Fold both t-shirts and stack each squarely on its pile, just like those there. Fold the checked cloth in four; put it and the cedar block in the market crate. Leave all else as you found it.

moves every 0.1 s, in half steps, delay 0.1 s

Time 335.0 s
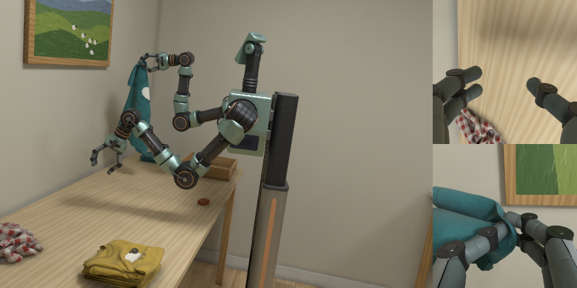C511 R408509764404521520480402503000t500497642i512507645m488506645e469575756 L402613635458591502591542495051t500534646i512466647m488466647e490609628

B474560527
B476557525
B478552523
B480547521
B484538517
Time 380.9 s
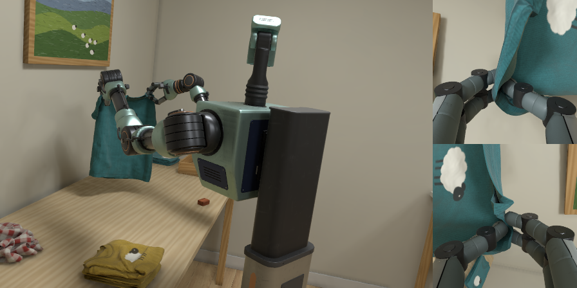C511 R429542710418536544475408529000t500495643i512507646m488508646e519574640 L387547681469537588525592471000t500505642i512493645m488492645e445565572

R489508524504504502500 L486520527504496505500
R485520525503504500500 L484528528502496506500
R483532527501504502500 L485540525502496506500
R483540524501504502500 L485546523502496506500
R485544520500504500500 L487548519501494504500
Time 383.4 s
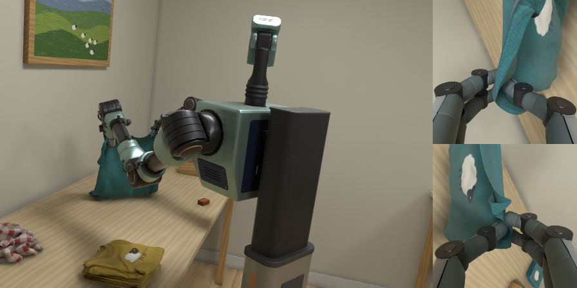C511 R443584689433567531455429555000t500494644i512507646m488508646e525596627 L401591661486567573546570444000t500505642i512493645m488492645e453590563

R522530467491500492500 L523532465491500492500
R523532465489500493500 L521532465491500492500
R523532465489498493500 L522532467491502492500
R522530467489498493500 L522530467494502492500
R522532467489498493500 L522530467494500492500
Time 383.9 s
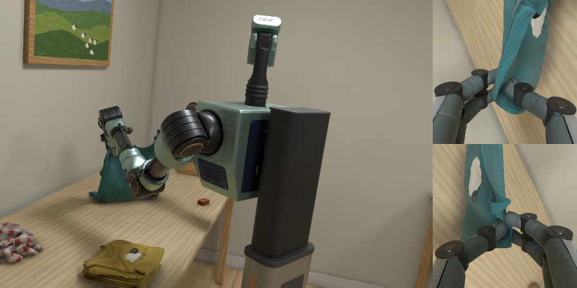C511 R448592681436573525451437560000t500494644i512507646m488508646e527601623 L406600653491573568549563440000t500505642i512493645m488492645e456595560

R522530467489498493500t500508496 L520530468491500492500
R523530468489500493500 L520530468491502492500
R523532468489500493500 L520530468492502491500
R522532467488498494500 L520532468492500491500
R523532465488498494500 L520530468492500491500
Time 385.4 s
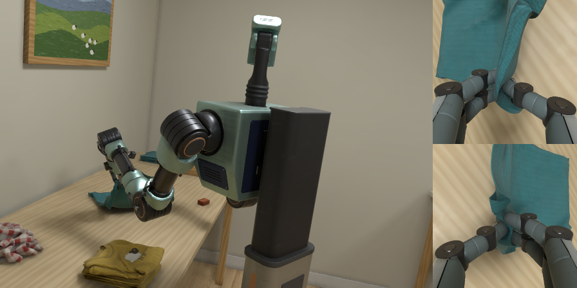C511 R464618657447585498441464572000t500494644i512507646m488508646e539614610 L421625630511585552560536428000t500505642i512493645m488492645e463609547

R515522477492500496500 L514518479495500494500
R515518480493500498500 L513516481495502494500
R512516483495498497500 L512516483496502495500
R511516486495498497500 L509516485496500495500
R510514484495498497500 L508512488496500495500
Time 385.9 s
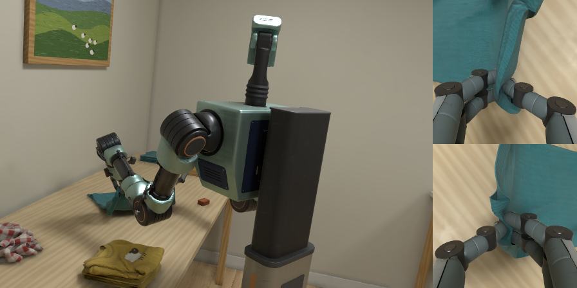C511 R468624652449586493439470574000t500494644i512507646m488508646e542616607 L424630625516586548561530426000t500505642i512493645m488492645e464612544

R510512487496500498500 L508510488
R508510488497500500500 L508508488497500497500
R507508489497500500500 L507508489497500497500
R506506492496500498500 L504506492
R505504493 L505504493499502498500
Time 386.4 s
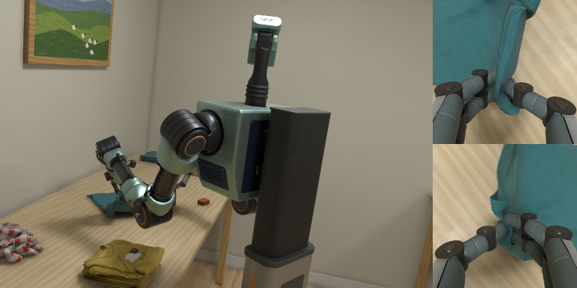C511 R469627650450586489439474575000t500494644i512507646m488508646e544618605 L425632623518587546562526426000t500505642i512493645m488492645e465613543

hold
hold
R502498499
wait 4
R505500493 L503500495
R507502489497500500500 L505500491499500498500
R512504483496498498500 L509502485497500497500
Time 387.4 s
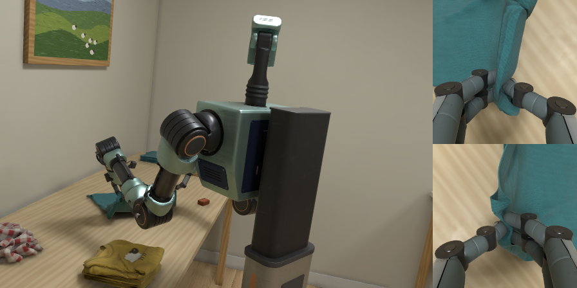C511 R470628649451586489439474575000t500494644i512507646m488508646e545618604 L426633622519587545561526425000t500505642i512493645m488492645e465613542

R515506480496498498500 L510504481496500495500
R518512475493500498500 L514508479495500494500
R520516471492500496500 L515510475495500494500
R520516471492498496500 L517510476495500494500
R519518472492498496500 L515512477495500494500
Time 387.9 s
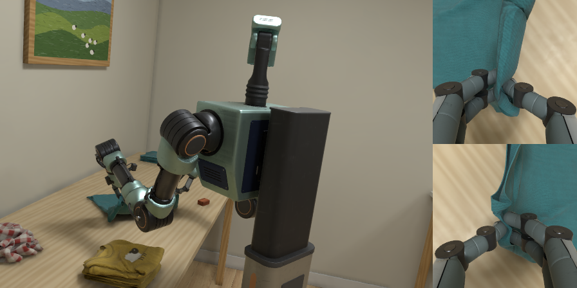C511 R474631643453587484438480576000t500494644i512507646m488508646e548620600 L429635617523588542562520424000t500505642i512493645m488492645e466615539

R518522475492500496500 L514514479493500495500
R517524476492500496500 L512516480493500495500
R514524479492498496500 L512516483495500494500
R513524481492498496500 L510518487494500492500
R512524483492500496500 L507520489494500492500
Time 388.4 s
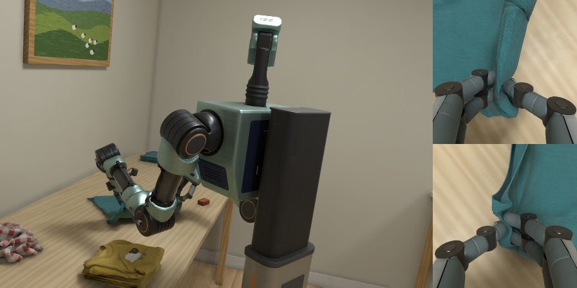C511 R478637637455586477436488576000t500494644i512507646m488508646e552622597 L432639613527588538563513424000t500505642i512493645m488492645e467616537

R510526487492500496500 L505520491493500495500m500516493
R508528488493500498500 L504522492493500495500
R508528491493500498500 L505522493493500495500
R508530491495500497500 L503524495495500497500
R506532492493500495500 L505526496495500497500
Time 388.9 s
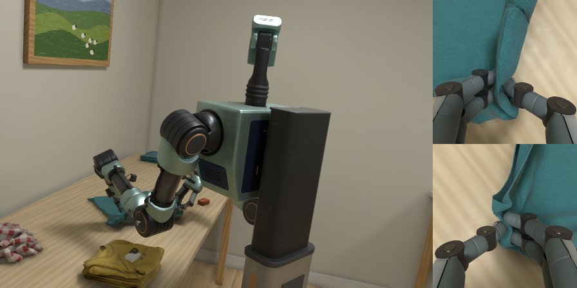C511 R480644634458586471436495577000t500494644i512507646m488508646e555622596 L433645611532589532564505423000t500505642i512493645m488493645e467616536

R504530492495500497500 L503524497496500495500
R502524496496500498500 L502520499497500497500m500516492
R503518497496500498500 L500514497497500497500
R502512499 L500510497
R502506499
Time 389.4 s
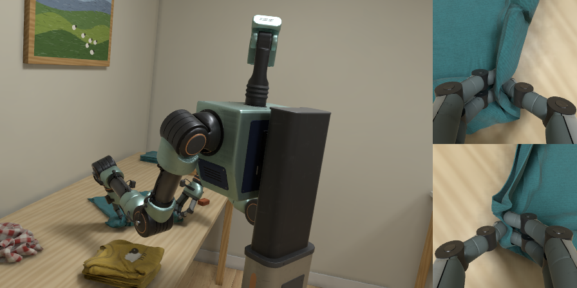C511 R481651633460585467436500577000t500494644i512507646m488508646e556623596 L434651610535589529564500423000t500505642i512493645m488493645e466616536

L502500499
hold
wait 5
R503498497 Lt500485492i500514494m500514494
R505498496500500503500t500505498i500495498m500494498 L502496496t500490495i500510496m500510496
R505498496t500497500i500501499m500500499 L503496495503500500500t500491496i500508497m500508497
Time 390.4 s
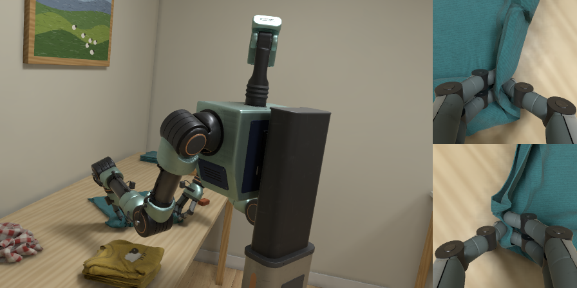C511 R481652632460585467436500577000t500494644i512507646m488508646e557623595 L434652610535589529564500423000t500505642i512493645m488493645e466616536

R506498495501500504500t500493501i500506500m500504500 L506496492t500495498i500505498m500505498
R506498492t500492502i500506501m500505500 L505496491506500501500t500504501i500497500m500498500
R506498492501500504500t500491502i500509501m500508501 L505494491t500511502i500492501m500492501
R505496493t500494501i500506501m500505501 L505496491504500499500t500510503m500493501
R506496492500500503500t500494500i500506500m500506500 L506496492t500511502i500490501m500490501
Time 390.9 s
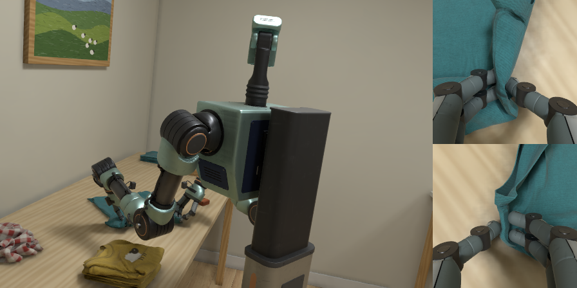C511 R482652631457584467436497577013t500484646i512514647m488514647e560623594 L435651609535588532564503423008t500513644i512488646m488488646e467618533

R506496492t500497500i500503500 L506496492t500506501i500494501m500494501
R506496492t500495500i500505500m500506500 L505494493t500506500i500493500m500494500
R506496492m500504500 L506494492i500496500
R506496492t500494500i500506500m500506500 L506496492t500505500i500494500m500495500
R507496489t500497500i500503500m500503500 L508496491i500496500
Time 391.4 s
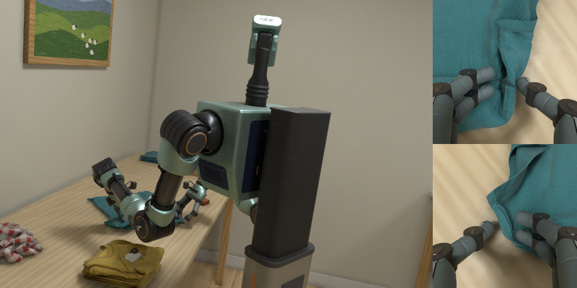C511 R483651630456584467436497577026t500478646i512521647m488521647e561624592 L436650607535588533564503423026t500522645i512479646m488479646e468618531

R508496488501500502500t500497500i500504500m500504500 L511496486503500500500t500504500i500496500m500496500
R510496487503500503500t500498500 L515496480
R511496486502500506500t500498500 L517498473506500501500
R513496484502500506500t500498500 L519496466507502502500t500501500i500499500m500498500
R514496486503500507500i500501500m500501500 L519496464508502504500m500499500
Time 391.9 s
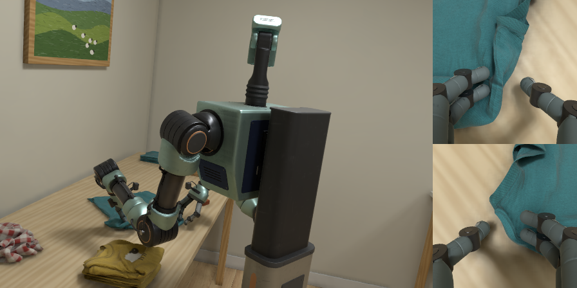C511 R485650627454583468436494577035t500473646i512526647m488526647e565624588 L439650603535587536564506423036t500527645i512474646m488474647e472621525

R514496486505500509500i500501500m500501500 L521496465508500504500t500501500i500499500m500499500
R514496489506500508500 L517498471508500504500
R514496491508500506500 L511496476508500504500
R512492496508500506500 L503492482508498506500
R513488500509500505500t500499500i500501500m500501500 L498486488508498509500t500501500i500499500m500499500
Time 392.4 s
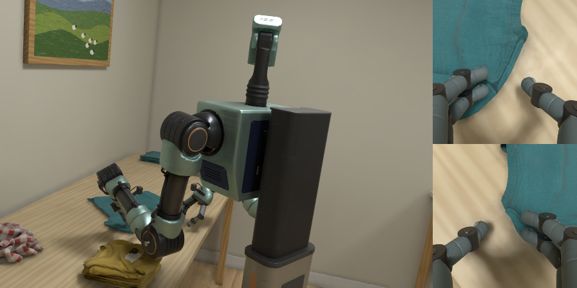C511 R489650624449581473437486576037t500472646i512526647m488527647e571624584 L443649595532585542563514424037t500528646i512473647m488473647e477623515

R512482506511500504500 L495482491506496511500
R513476510513498503500 L489474493504496512500
R513468513513498503500 L487470493503496513500
R514466514511500501500 L482466494503496513500
R513466516511500501500 L482466497503496510500
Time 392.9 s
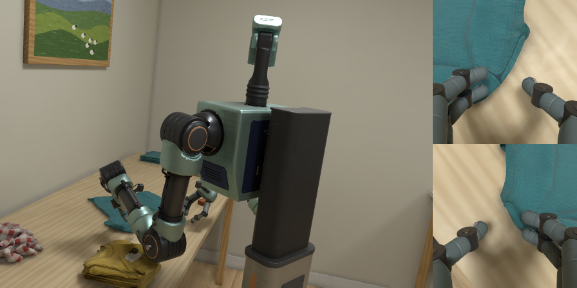C511 R492644627446582481437476574039t500472646i512527647m488527647e575624584 L440643593521586547564524427039t500529646i512473647m488473647e478624513

R511468517511500501500 L482468497502498509500
R507470515508500501500 L483472498502498509500
R507474512507500499500 L484474500501498507500
R506482511506498501500 L487480500501498504500
R506486508 L492486499501498504500
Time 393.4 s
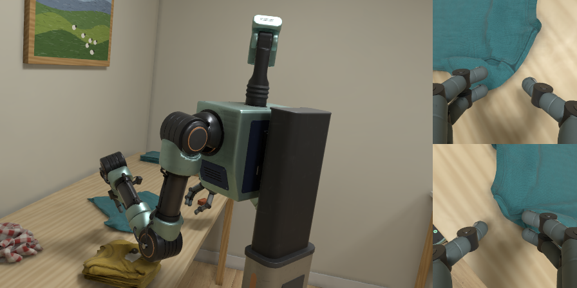C511 R494637631446583487437470572039t500471646i512527647m488527647e576624589 L435636593514586548563530429039t500529646i512473647m488473647e474623514

R503492503501500502500 L496492498
hold
L502498499
hold
hold
